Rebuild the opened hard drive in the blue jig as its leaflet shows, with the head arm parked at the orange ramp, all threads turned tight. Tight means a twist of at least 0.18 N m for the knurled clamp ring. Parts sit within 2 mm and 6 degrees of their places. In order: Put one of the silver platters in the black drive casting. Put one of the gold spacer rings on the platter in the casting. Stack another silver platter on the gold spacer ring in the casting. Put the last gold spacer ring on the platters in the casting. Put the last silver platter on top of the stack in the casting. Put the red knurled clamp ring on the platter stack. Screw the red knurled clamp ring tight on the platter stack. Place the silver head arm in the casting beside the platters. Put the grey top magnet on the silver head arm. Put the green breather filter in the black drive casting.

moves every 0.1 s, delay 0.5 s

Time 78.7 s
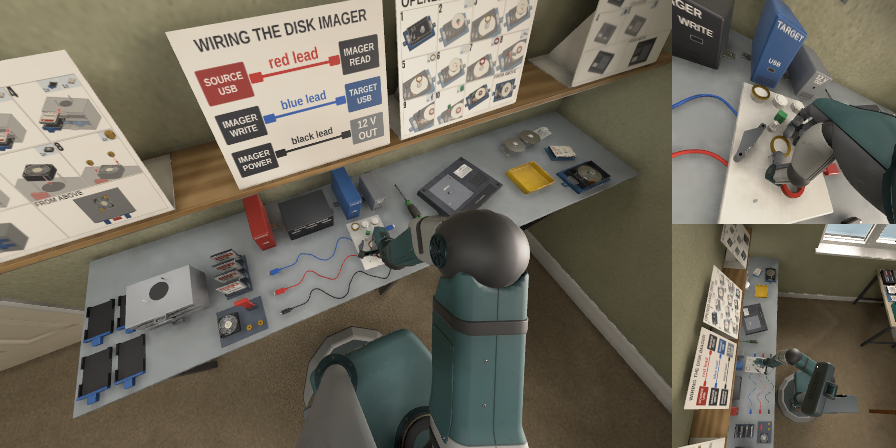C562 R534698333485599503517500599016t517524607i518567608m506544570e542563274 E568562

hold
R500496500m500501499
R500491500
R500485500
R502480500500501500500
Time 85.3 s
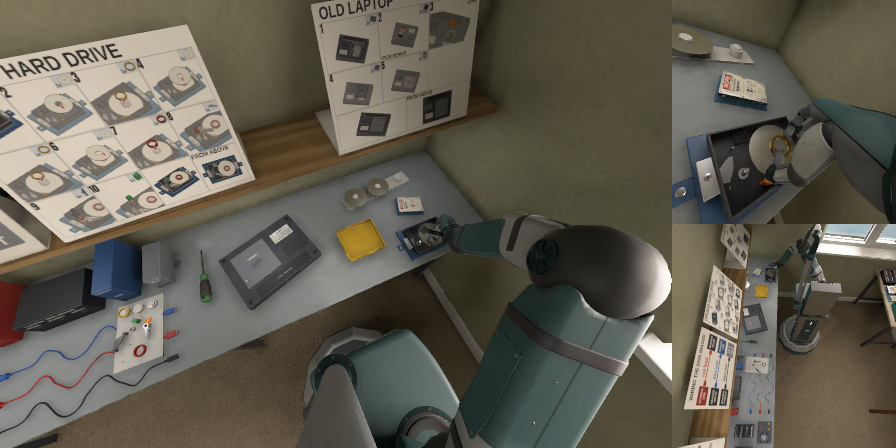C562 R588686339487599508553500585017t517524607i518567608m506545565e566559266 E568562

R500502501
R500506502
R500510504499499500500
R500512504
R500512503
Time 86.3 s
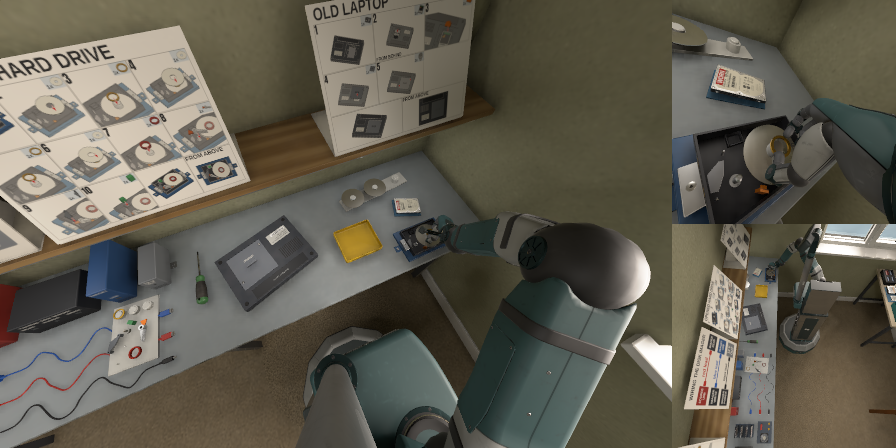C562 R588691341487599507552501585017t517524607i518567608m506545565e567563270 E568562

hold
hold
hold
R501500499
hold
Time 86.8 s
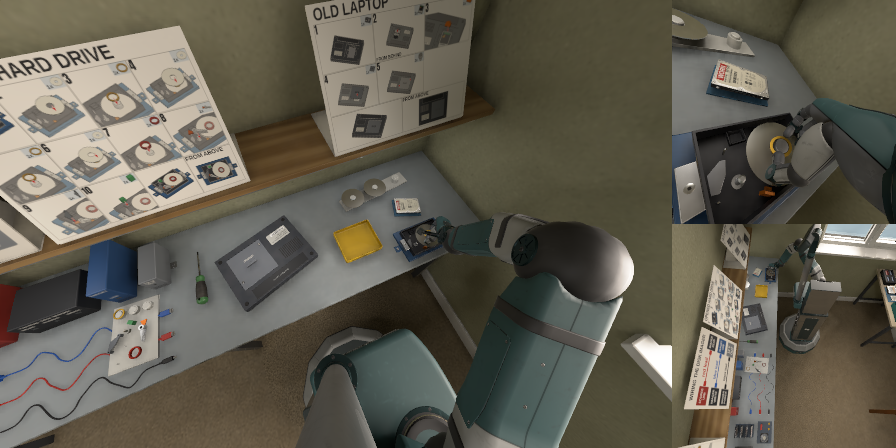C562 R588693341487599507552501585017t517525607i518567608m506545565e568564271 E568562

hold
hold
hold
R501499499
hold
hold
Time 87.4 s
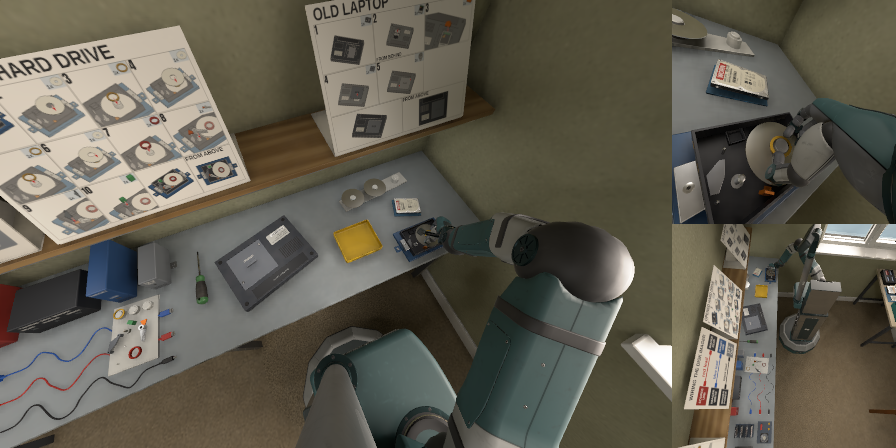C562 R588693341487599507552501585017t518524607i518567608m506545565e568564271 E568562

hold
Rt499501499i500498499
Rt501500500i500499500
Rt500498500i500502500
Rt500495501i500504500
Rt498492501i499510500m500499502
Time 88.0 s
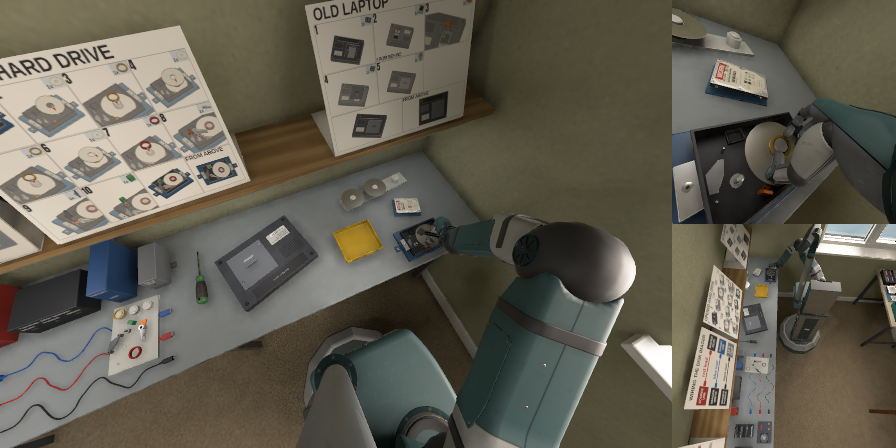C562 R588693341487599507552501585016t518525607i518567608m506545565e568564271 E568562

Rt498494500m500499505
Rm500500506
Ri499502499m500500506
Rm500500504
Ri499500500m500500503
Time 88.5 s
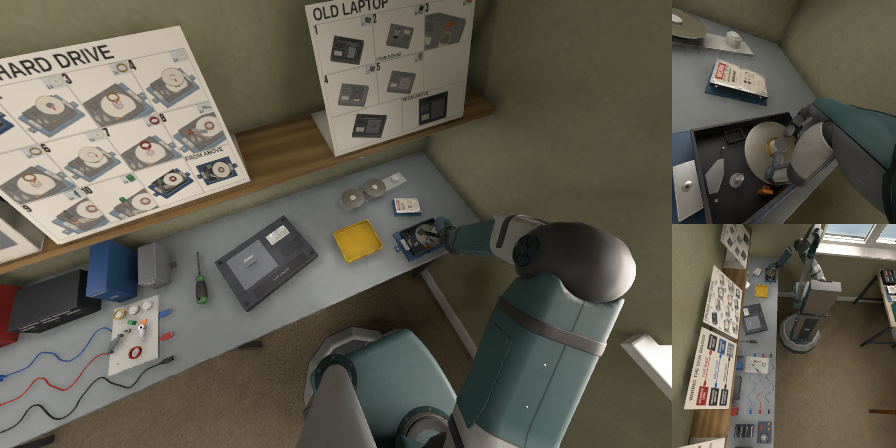C562 R588693341487599507552501585021t518521607i518570608m506545565e568564271 E568562

R500499500
R500496500m500500501
R500492500
R500486500
R500484500
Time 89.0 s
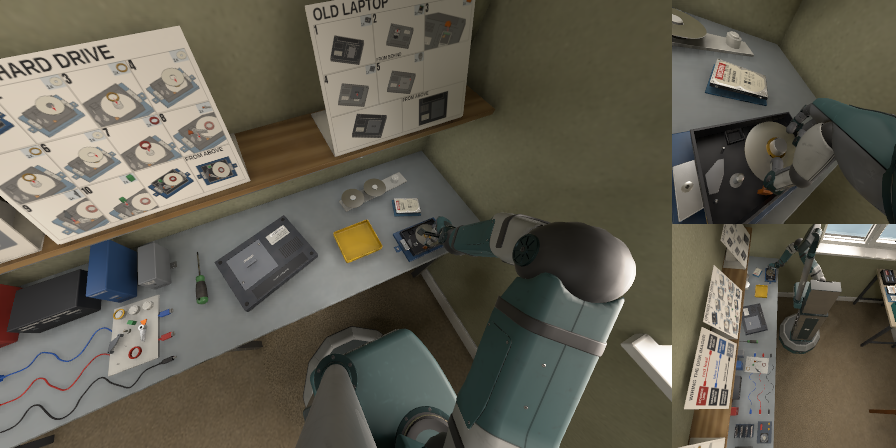C562 R588693341487599507552501585029t516516607i516578607m506544573e568564271 E568562

R500486499
R500491499
R500496500
hold
hold
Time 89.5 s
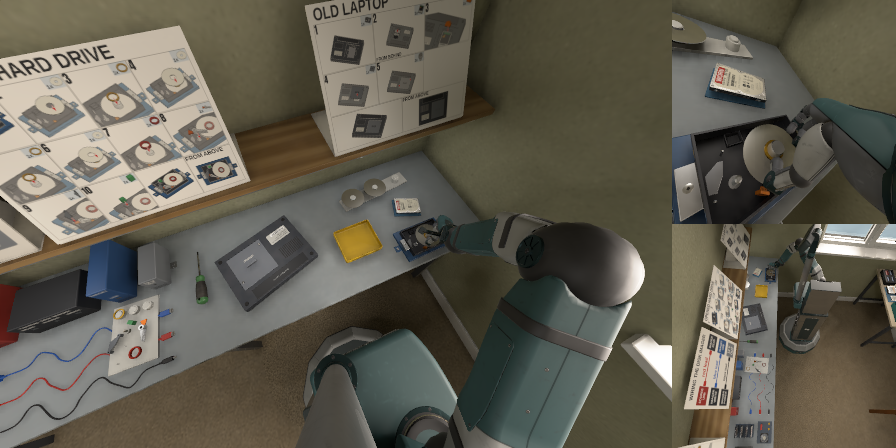C562 R588688341487599507552501585029t516516607i516577608m506544574e567561268 E568562

hold
Rt500499501i500502501m500500501
Rt501490508i500514505m499504512
Rt501475512i501533505m498525533
Rt500461506i504542499m498564537
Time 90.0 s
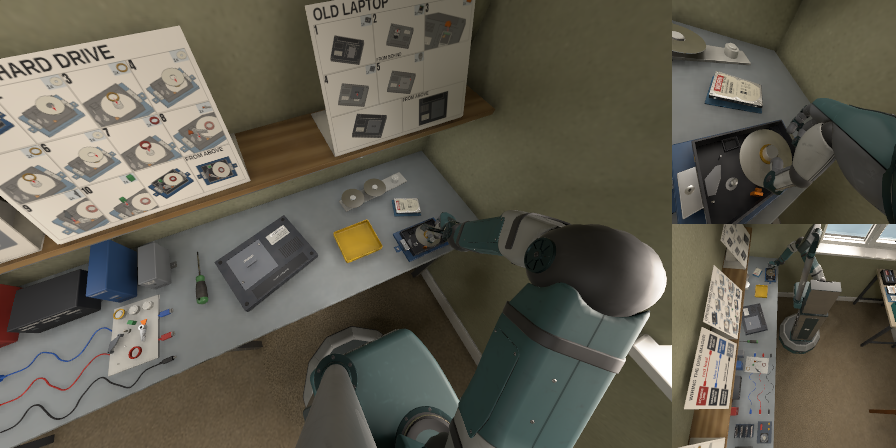C562 R588686341487599507552501585029t516516607i516577608m506544574e567559267 E568562

Rt498459492i505535494m499577519
Ri504519494m500555501
Ri502508497m500525494
Rm500511495
Rt500498497m500506497
R497499503500499500500t500506506i500487510m500490509
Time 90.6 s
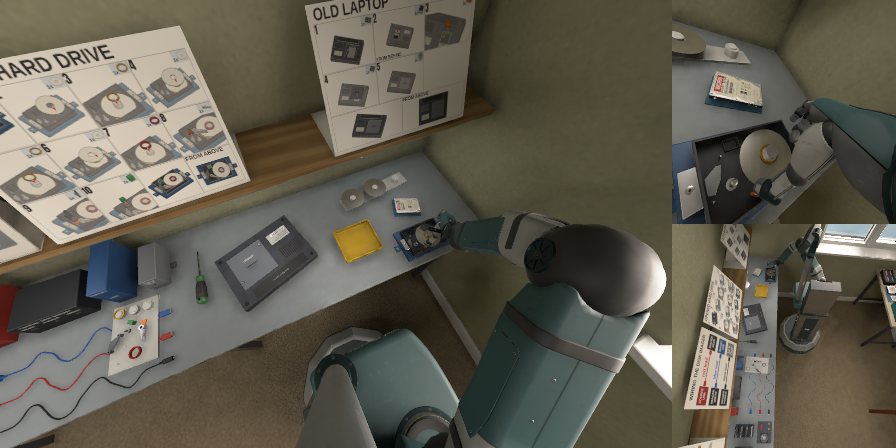C562 R588686341487599507552501585096t517478617i519622610m504602616e567559267 E568562

R492499509499497499500t500513510i500486511m500488510
R484498518499493498500i500486510m500487509
R474496529500490498500t500509505i500494504m500494504
R467495535500489497500i500494503m500495503
R465495538500488497500t500503502i500496503m500495503
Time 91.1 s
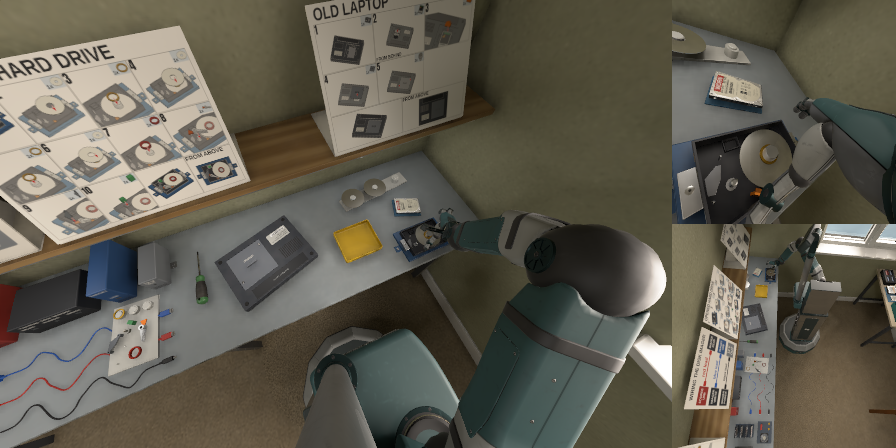C562 R588686342487599507552501586096t515465608i521627610m504627611e566559267 E568562

R464495539500488497500t500503502
R463496540500488497500i500498501m500498501
R463497540500488497500t500505500i500492502m500496501
R463499539501488497500t500502501i501500500m500500501
R463501539501489497500m500501500
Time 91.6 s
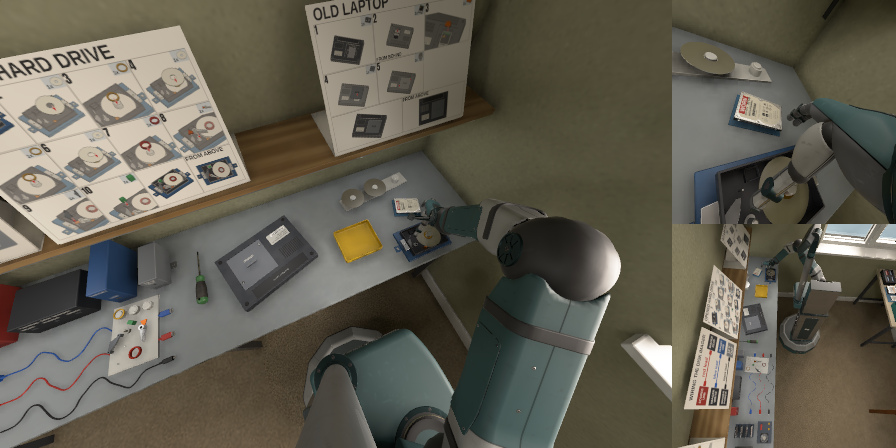C562 R575684356491599504536500593096t515479618i521612621m504613622e560563272 E568562

R464503539501490497500i500503499
R464504538501490497500
R465504537501490497500
R470502532501492497500
R478502523502494498500
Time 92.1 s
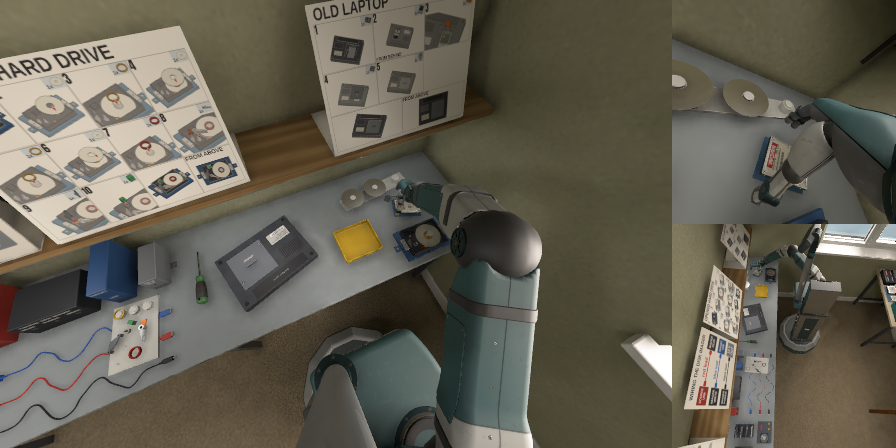C562 R556683377496600502515499599096t515483620i521610622m504610623e551574280 E568562

R487501513
R494500506501499500500
hold
hold
hold
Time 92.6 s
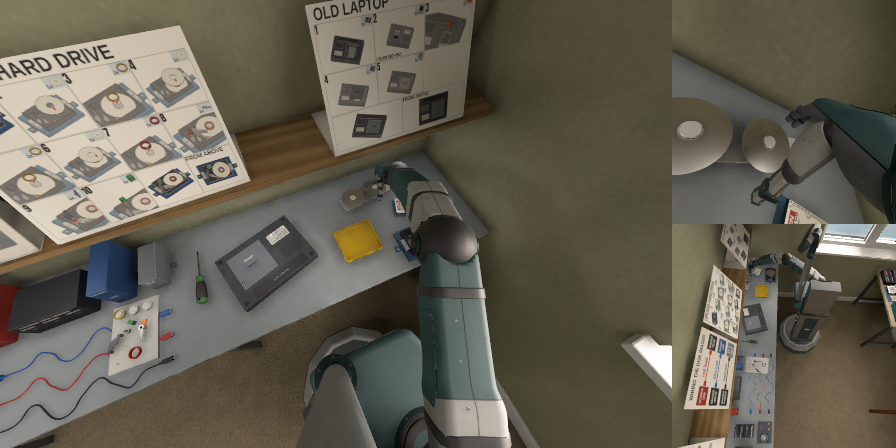C562 R540685394501600502499498600096t515483621i521610622m504611623e544590287 E568562

R501503499
R501508499
R500512499
R500513500
R500511500
R501507500
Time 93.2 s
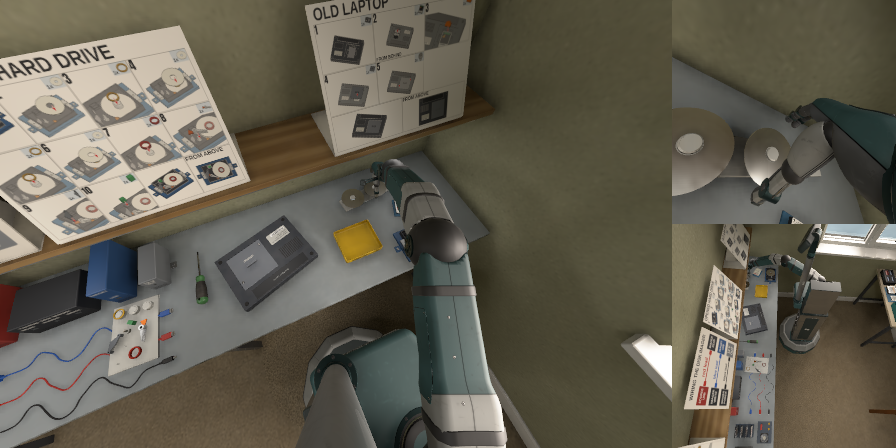C562 R539685396501600503498497600096t515483621i521610622m504611623e543592288 E568562

R500503499
R500501499
hold
hold
Rt500505503i500495503m500495503
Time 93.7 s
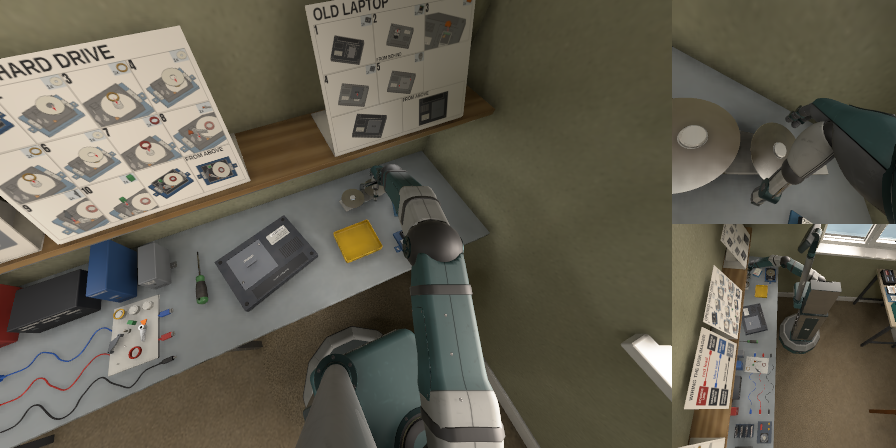C562 R539691396501600503498497600096t515483621i521610622m504611623e543596288 E568562

hold
Rt500506503i500495503m500495502
Rt500508502i500496501m500494500
Rt500508501i500496501
Rt500504501i500496501m500496500
Rt500501500i500503499m500495500
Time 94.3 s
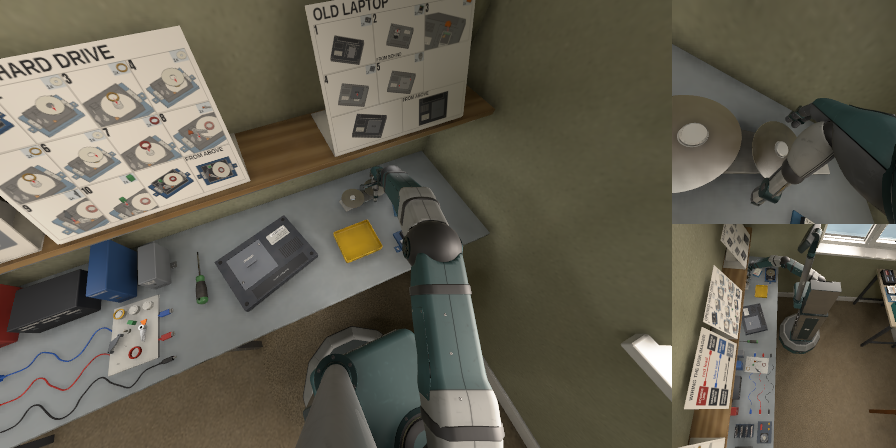C562 R539691396501600503498497600096t515485622i521608623m504609625e543596288 E568562

Rm500495500
Rt500501500m500499500
Rt500504501i500501500
Ri500502499
Ri500501500m500498500
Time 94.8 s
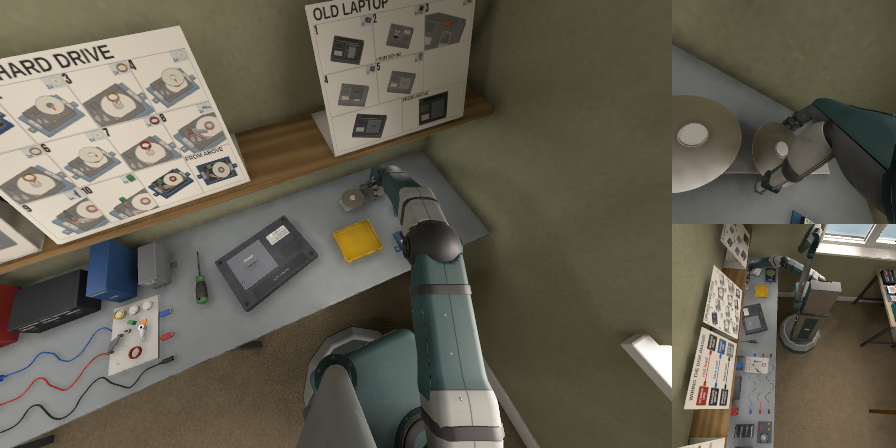C562 R539691396501600503498497600092t515493624i521599626m504601625e543596288 E568562

hold
hold
hold
R500499500
R500498500
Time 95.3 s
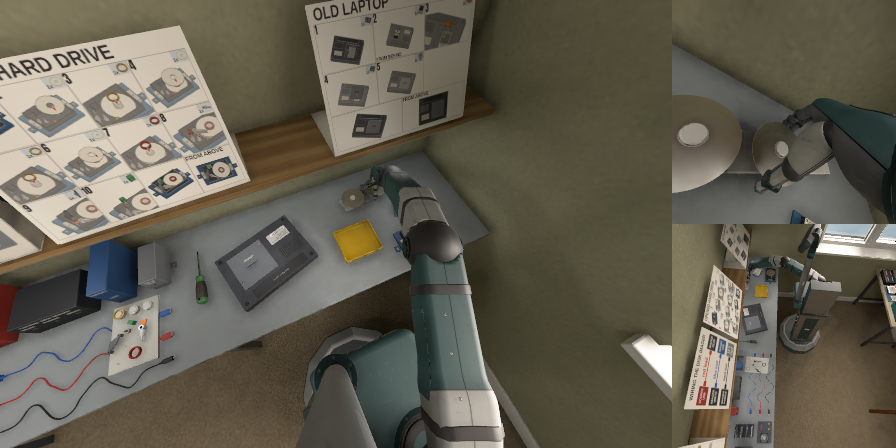C562 R539691396501600503498497600092t515494624i521602625m504601625e543596288 E568562

hold
R500498500
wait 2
Rt499502500
hold
R500501500
R500502500m500498500
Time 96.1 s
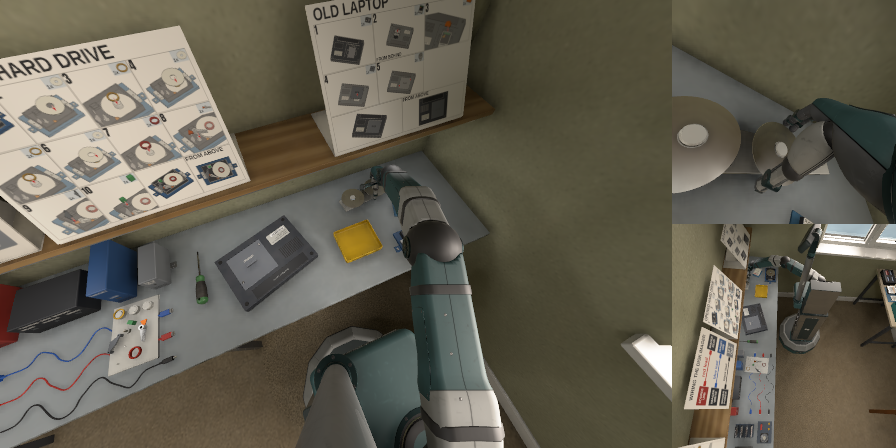C562 R539690396501600503498497600091t515495625i521602626m504600625e543596288 E568562

Ri500499500
R500502499
hold
Rt500503500
R500500500t501503500
Ri500499500m500499500
hold
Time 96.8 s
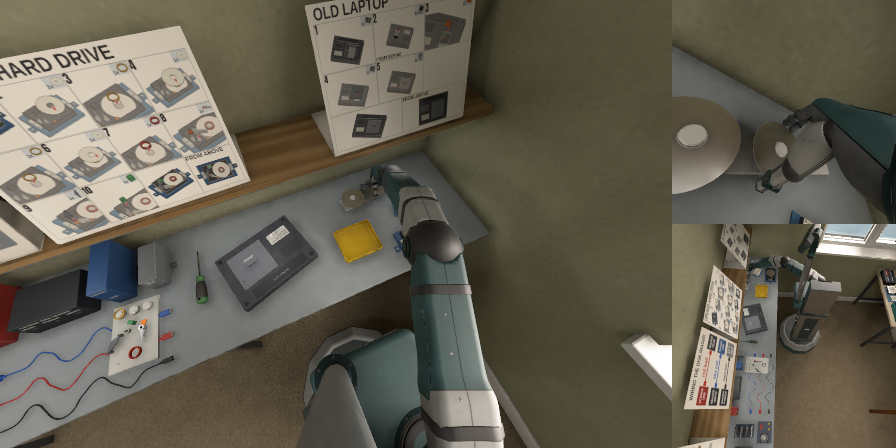C562 R539691396501600503498497600090t515495624i521601626m504599625e543596288 E568562

Rt500497500i500502500m500502500
Rt500489498i500507498m500509499
Rt500486496i500509496m500513498
Rt500488497
Ri500507497
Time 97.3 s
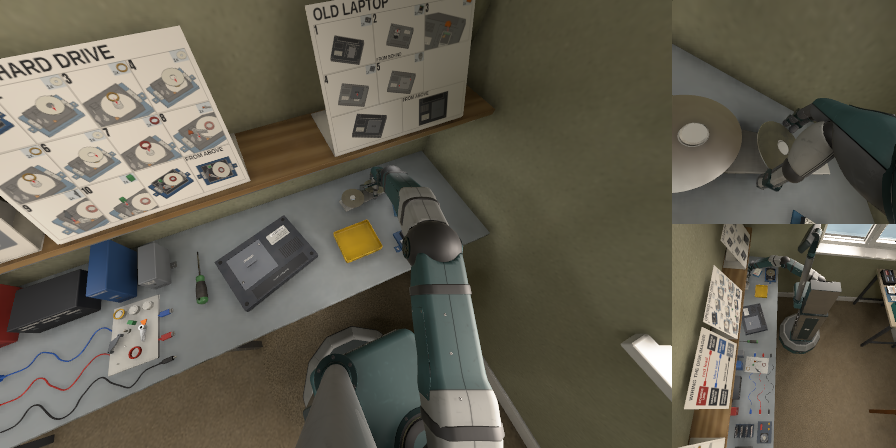C562 R539691396501600503498497600085t515499625i521600626m504597625e543596288 E568562

Rt500498499
hold
hold
hold
hold
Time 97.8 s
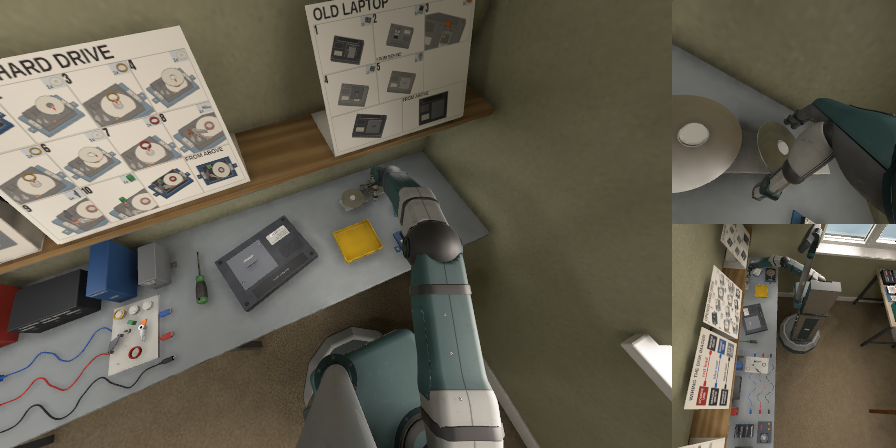C562 R539691396501600503498497600096t515484621i521605624m504610623e543596288 E568562

hold
R500498500
R501496500
R501493500
R501490500499501500500
R501488500
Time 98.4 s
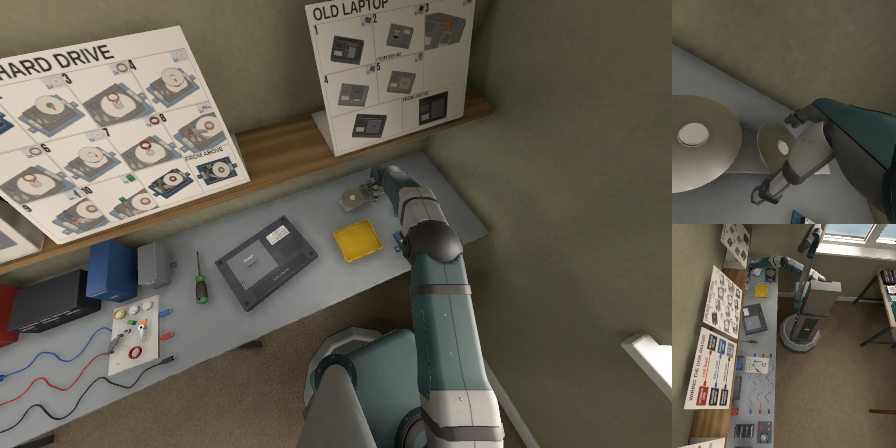C562 R539691396501600503498497600096t515484621i521607624m504610623e543596288 E568562

R501488500499501500500
R501489499
R501489499499501501500
R501491500
R500494500
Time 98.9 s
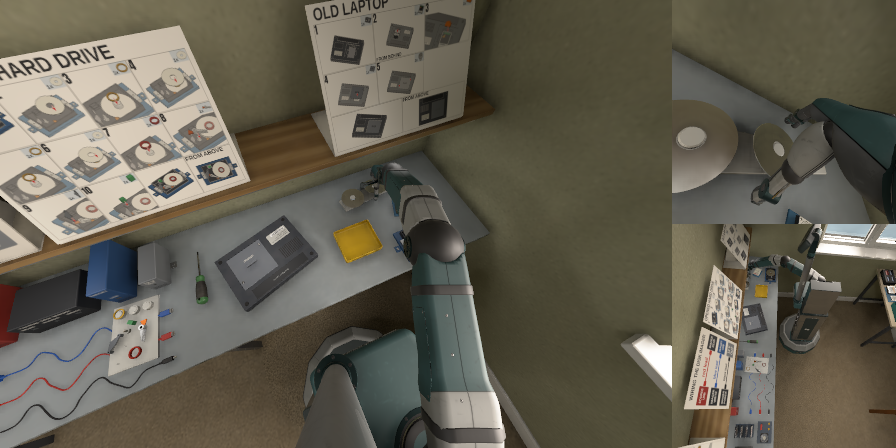C562 R539687396501600502499498600096t515484621i521607624m504610623e543594288 E568562

hold
hold
hold
Rt500510504i500487502m500488502
hold
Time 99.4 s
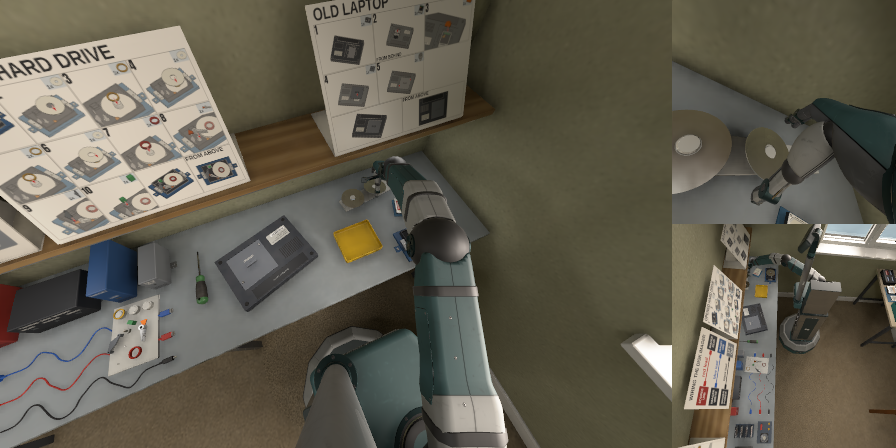C562 R540683396500600500500500600096t515484621i521607624m504610623e543591287 E568562

Rt500509503i501490501
Rt500507501i501490500m500487501
Ri500489500m500487500
Rt500511500i500489500m500488500
Rt500511500i500490500m500488500
Rt500510500i500496500m500495500
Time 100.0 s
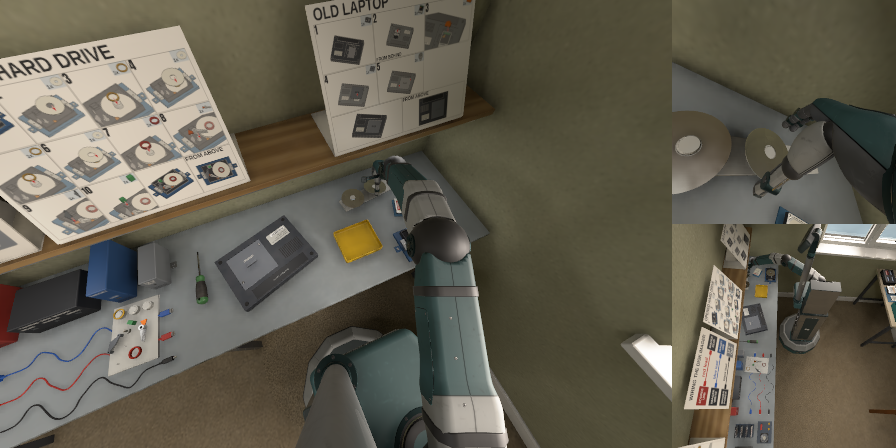C562 R539682395500600500500500600089t515493624i521595626m504599625e543591287 E568562

Rt500510500i500496500m500495500
Rt500505500i500499500m500499500
Rt500501500i500496500m500497500
Rt500503500i500499500
hold
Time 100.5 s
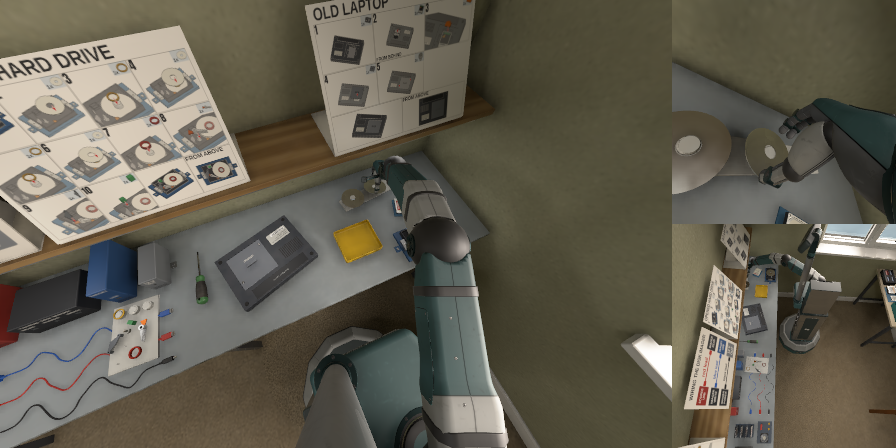C562 R539682395500600500500500600058t515507625i521579626m504581625e543591287 E568562

Rt500504500
Ri500498500m500498500
Ri500500499m500499500
Ri500501500
Ri500501500m500501500
hold
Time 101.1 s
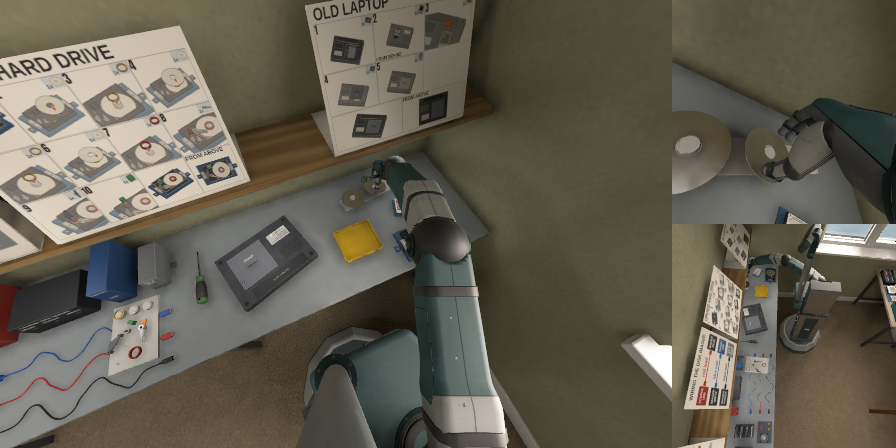C562 R539682395500600500500500600046t515515625i521576626m504577625e543591287 E568562

hold
R500502501
R500504502
R500506502
R499506502
R499506501
R500506500
R500506499
R500505499
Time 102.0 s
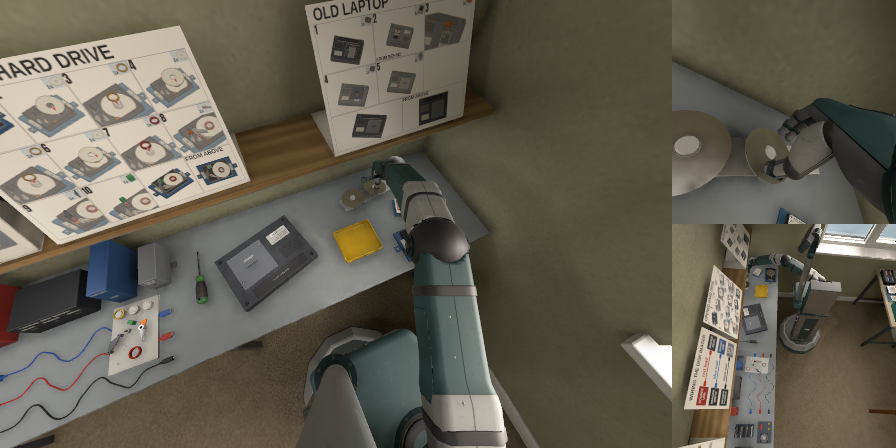C562 R539684396500600500500500600047t515516625i521577625m504578625e543593288 E568562

R500503499
R500502499
R500503498t500501499
R500501498
R500498498
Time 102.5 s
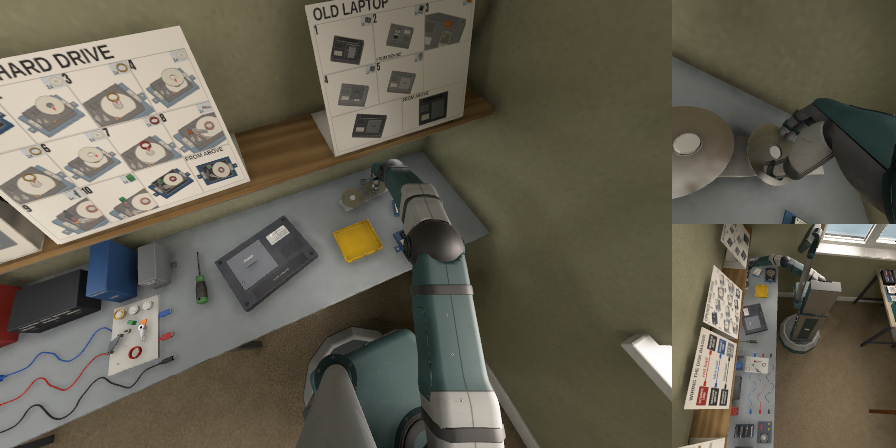C562 R539687396500600500500500600047t515516625i521577625m504577625e543595288 E568562

R501497499
R501493499
R501489499
R501488500
R501491500
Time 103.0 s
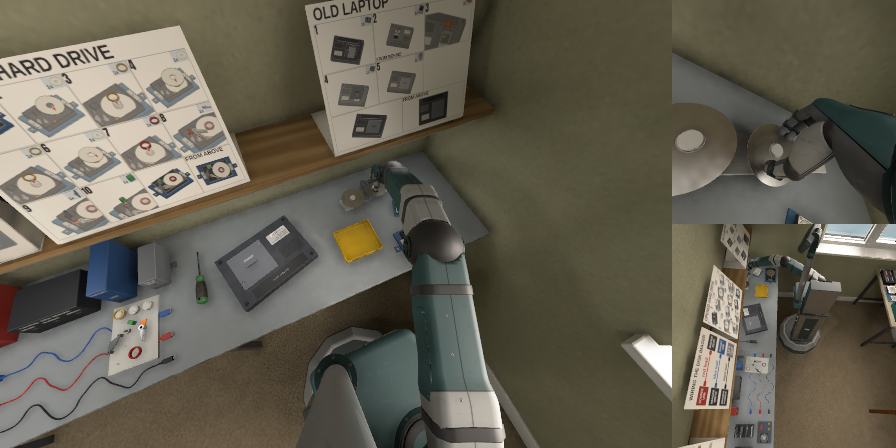C562 R539688396500600500500500600046t516517624i521577625m504578625e543595288 E568562

hold
hold
R500500500
hold
Rt500493501i500506500m500506500
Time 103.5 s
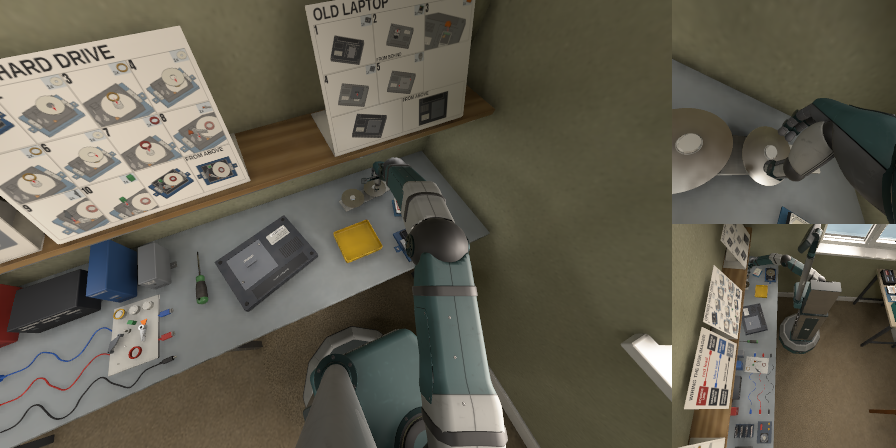C562 R540683396500600501500499600046t515517624i521577625m504578625e543591287 E568562

Rt500482501i500518500m500518500
Rt500472499i500522500m500528500
Rt500475496i500524496m500524498
Ri500516496m500515497
hold
Ri500503499
hold
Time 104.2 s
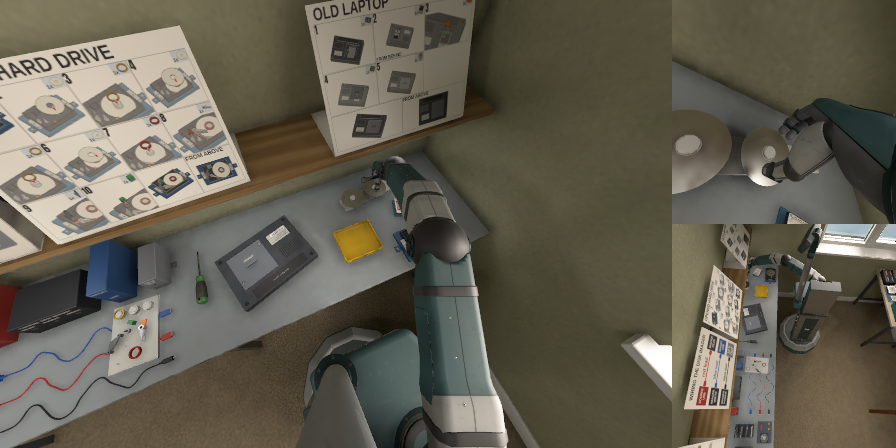C562 R540683396500600500500500600070t515505625i521590626m504590626e543591287 E568562

hold
R500502500t500499500
R499506500501499499500
R498511500
R498514500502499499500
R499514500
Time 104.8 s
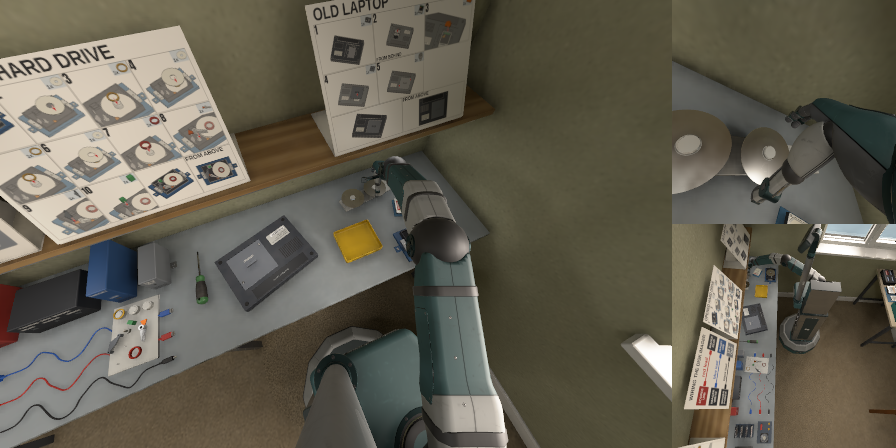C562 R540683396500600500500500600096t515484621i521610622m504610623e543591287 E568562

R500512499
R500508500
R500505500
hold
hold
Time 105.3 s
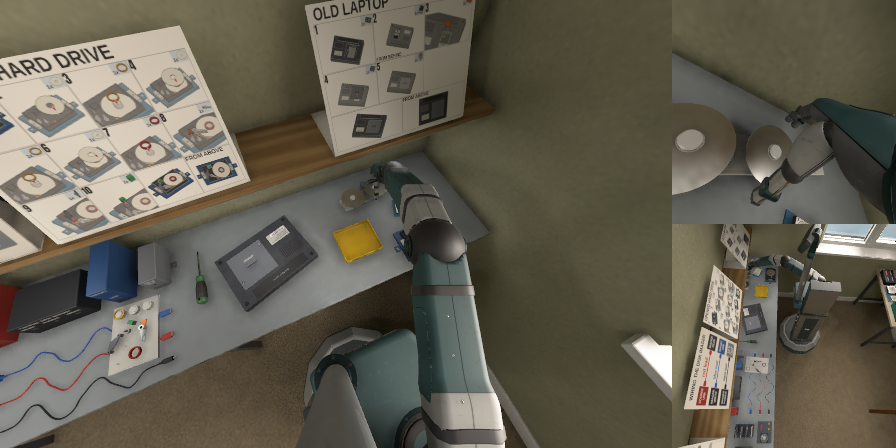C562 R539689396501600502498498600096t515483621i521610622m504610623e543594288 E568562

hold
Rt500507503i500495503m500495503
hold
Ri500495502m500495501
Rt500504501i500497501m500494500
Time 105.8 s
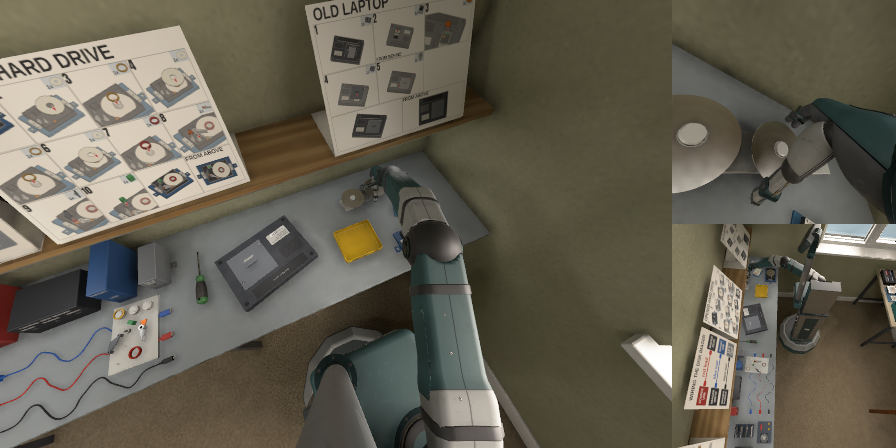C562 R539691396501600503498497600096t515483621i521610622m504610623e543596288 E568562

Ri500498501
Ri500493501m500495500
Rt500506500m500495500
Ri500495500m500495500
Rt500502500i499500500m500499500
Rt499503501i500499500
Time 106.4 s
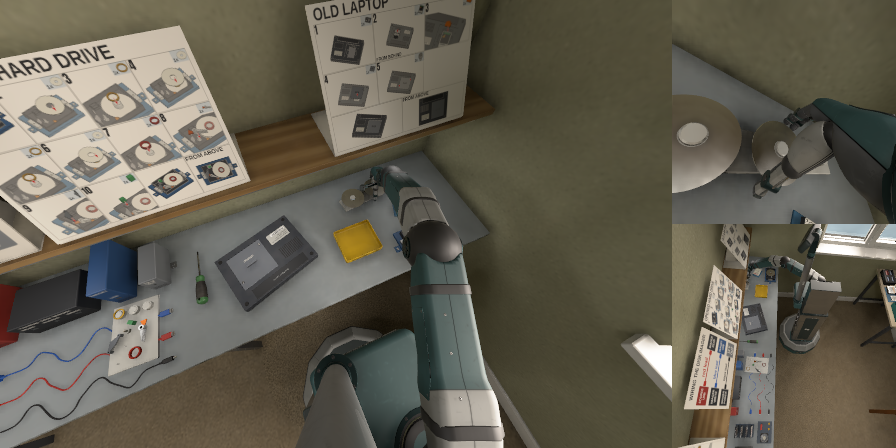C562 R539691396501600503498497600096t516491624i521604625m504603625e543596288 E568562

Ri500499501
hold
Ri500498501
hold
hold
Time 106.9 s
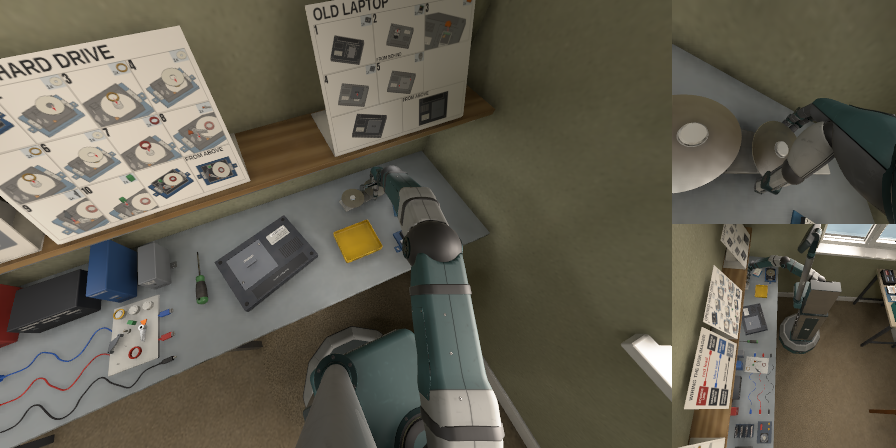C562 R539691396501600503498497600091t516493624i521599625m504600625e543596288 E568562

R500499500
R500498500
hold
R500498500
hold
Rt501502501
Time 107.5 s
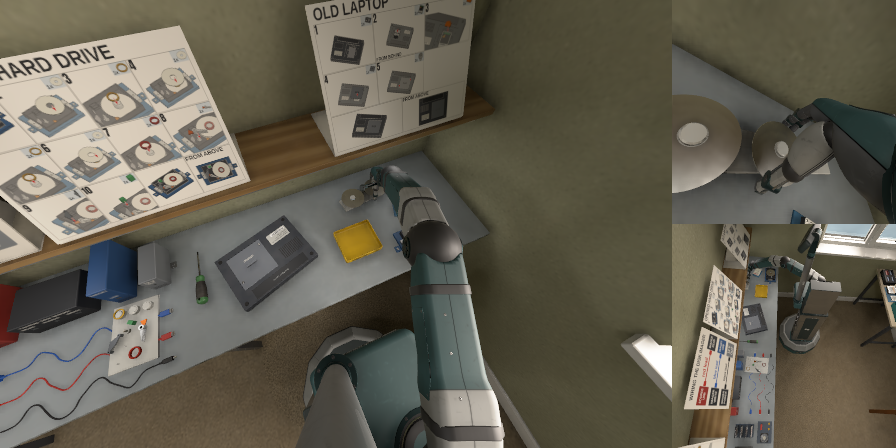C562 R539691396501600503498497600091t515494624i521599626m504600625e543596288 E568562

hold
hold
R500498499
R500495499
R501489498
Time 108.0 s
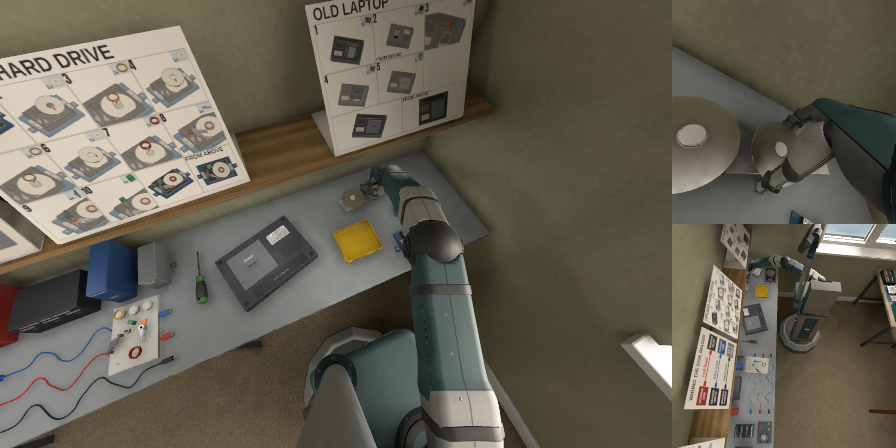C562 R539691396501600503498497600091t515493624i521599626m504600625e543596288 E568562

R504485495
R512486486500502500500
R522489476500503500500
R530491466500505500500
R535494460500506500500
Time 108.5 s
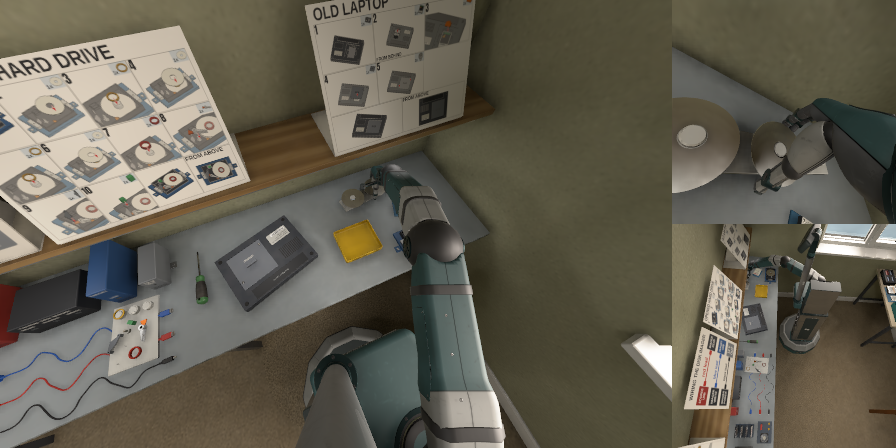C562 R539689395501600503498497600091t516493625i521599626m504600625e543594288 E568562

R537496458499506500500
R537497458499507500500
R538499458499507500500
R539501457499507500500
R539503458499508500500
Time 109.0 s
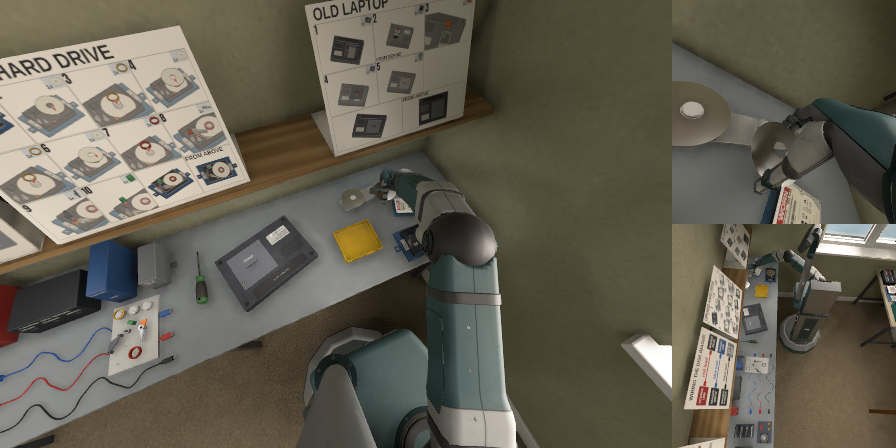C562 R551683382501600504505496600091t516493625i521599626m504600625e548577282 E568562

R538504458499508500500
R538504459499508500500
R536504461500508500500
R528503469500507500500
R520502478499505500500
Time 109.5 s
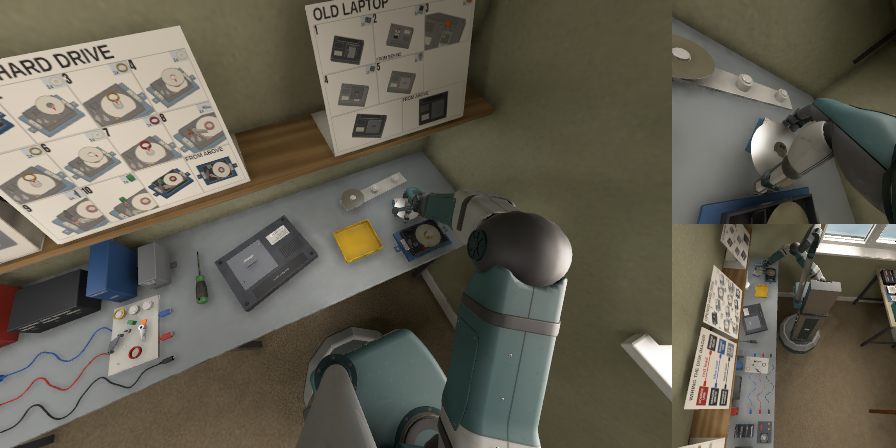C562 R570683360501600503518497598091t516493625i521599626m504600625e557564273 E568562

R511501489
Rt499503500i500499500
R502500499
hold
hold
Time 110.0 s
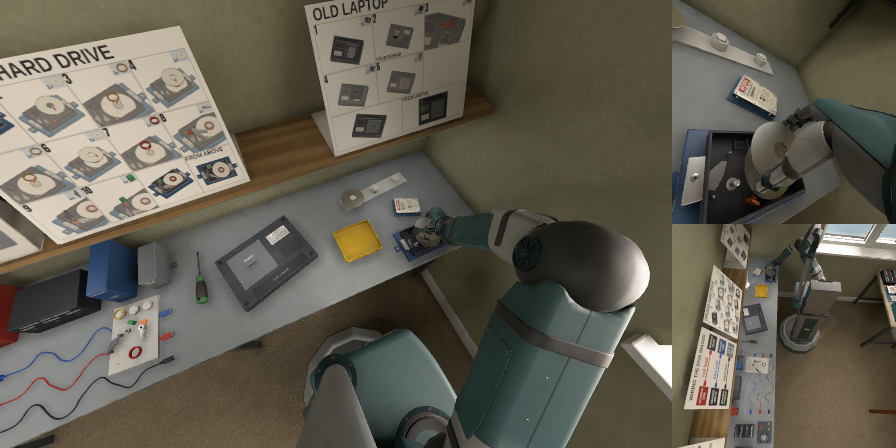C562 R585685342502600503531497595091t516493625i521599626m504600625e564559268 E568562

hold
R500501501
R500502501
R500504500
R499505500
R499505500500499499500
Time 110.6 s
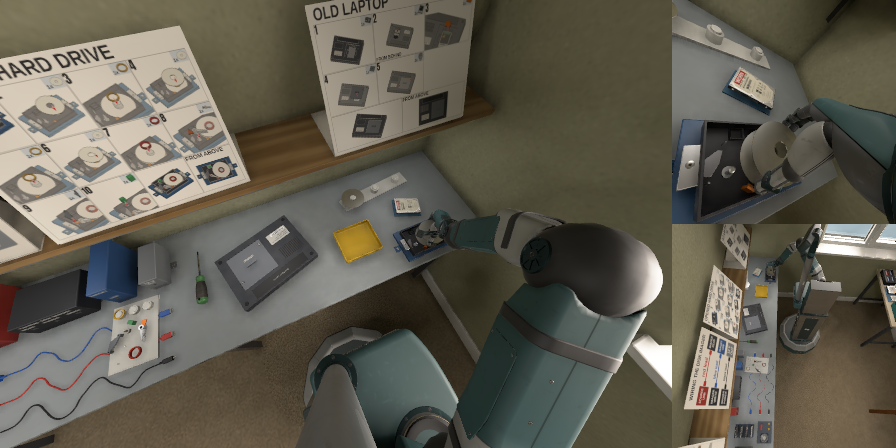C562 R587685341502600502531498595091t515494624i521599626m504600625e565558267 E568562

R500504500
R500502500
hold
hold
hold
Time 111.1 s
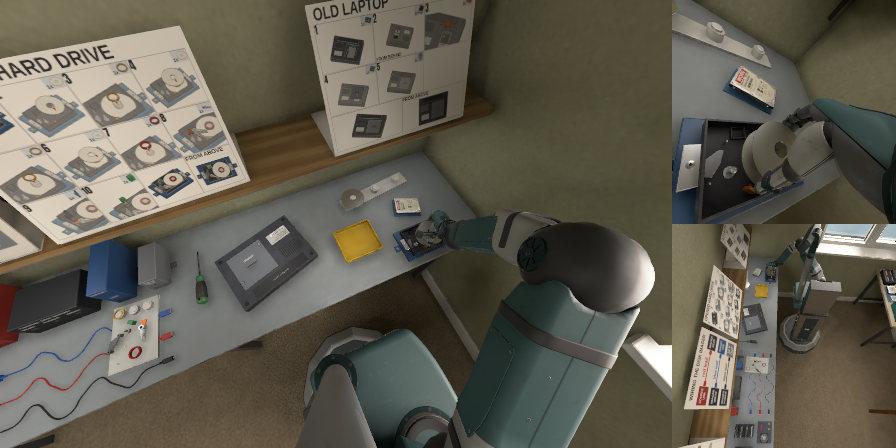C562 R586687342502600502530497595091t515494624i521599626m504600625e565560268 E568562

hold
hold
hold
R499500499t501502501
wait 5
R501499500
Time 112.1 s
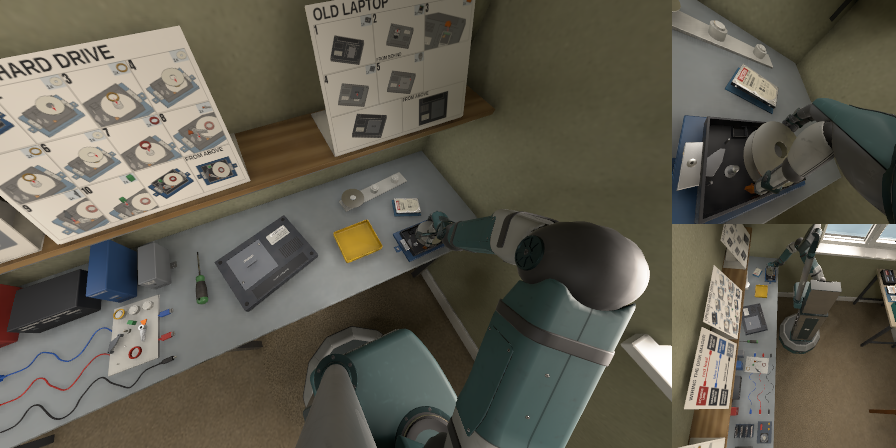C562 R586688342502600502530497595092t516493624i521599626m504600625e565560269 E568562

hold
hold
R500500500
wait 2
Rt500501500
Rt500499500i500499500m500499500
Rt500498500i500502500m500502500
Rt500497499i500504500m500505500
Rt500493497i500508497m500510498
Ri500506497
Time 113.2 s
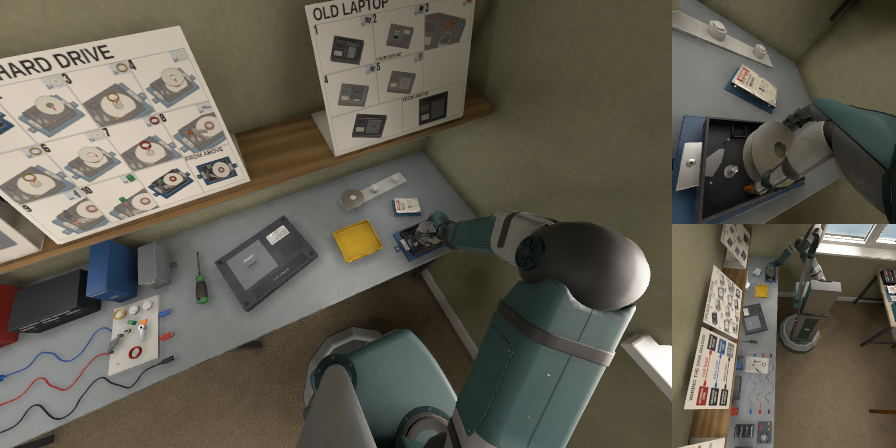C562 R586687342502600502530497595092t516493624i521599626m504600625e565560269 E568562

Rm500504499
Rm500501500
R500497500
R500493500i500505498
R500489500
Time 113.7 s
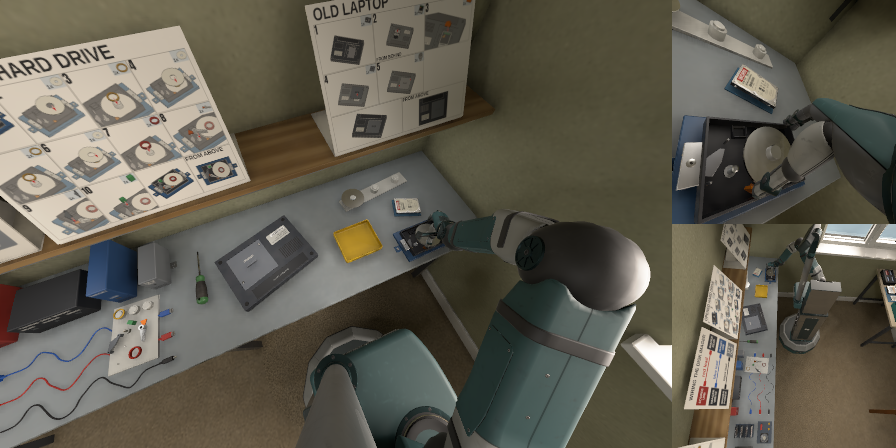C562 R586687342502600502530497595096t516486622i521604625m504608624e565560269 E568562

R500488500
R500490500
hold
hold
hold
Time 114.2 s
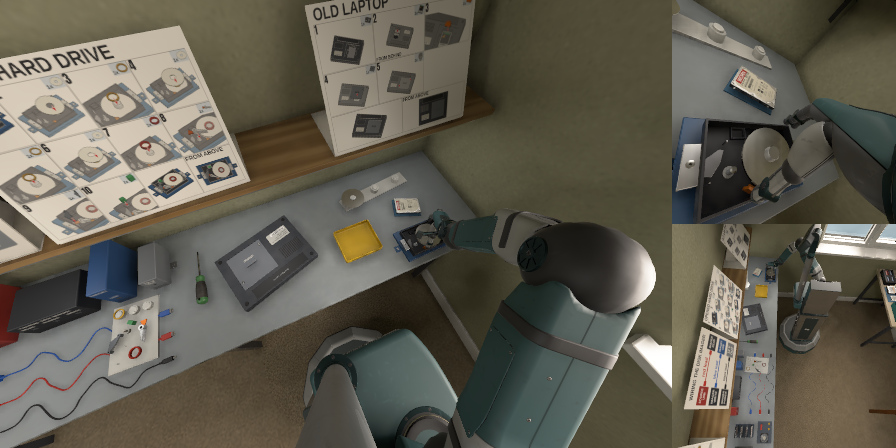C562 R586685342502600502530497595096t516485621i521605624m504609624e565559267 E568562

Rm500499500
Rt499501501i498502499m500485500
Rt499502501i496501499m500453488
Rt500503501i495500499m501441465
Rm502458456
Rt500501501m502482466
hold
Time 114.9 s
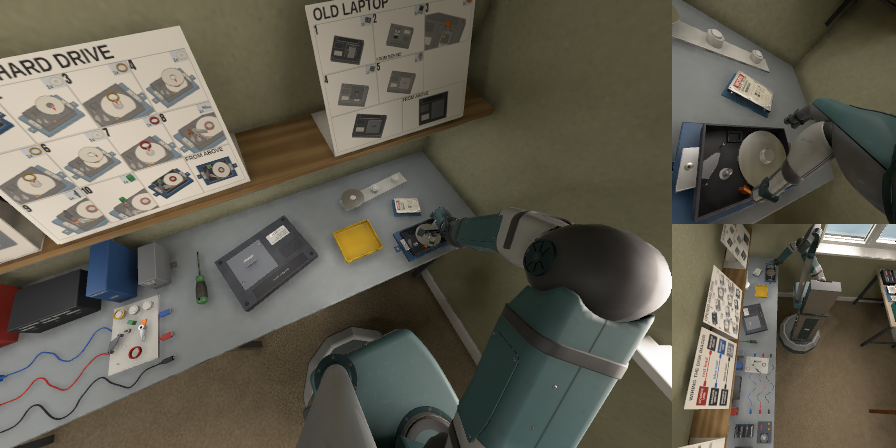C562 R586682342502600502530497595096t516485621i521606624m504608624e564557266 E568562

Rm500498494
hold
R496499501501500501500t500512501i499489500m500500499
R490499503501501502500t500512501
R481498505502502504500t500513499i500490498
